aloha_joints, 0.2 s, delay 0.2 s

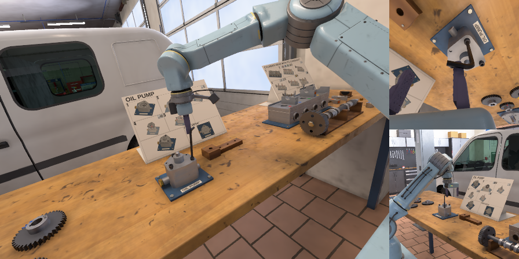R joints 12 46 63 82 -69 92 -39, 577 214 164, 0 0 -100, -90 43 0, 64. Torso joints 480. Base. Camera 109 434 351, 83 -43 -35, -50 -85 -16
[0.204, 0.803, 1.100, 1.428, -1.199, 1.613, -0.684, 0.89, 0.480, 0.000, 0.000, 0.000]

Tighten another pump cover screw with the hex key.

[0.252, 0.766, 1.165, 1.559, -1.178, 1.556, -0.645, 0.89, 0.480, 0.000, 0.000, 0.000]
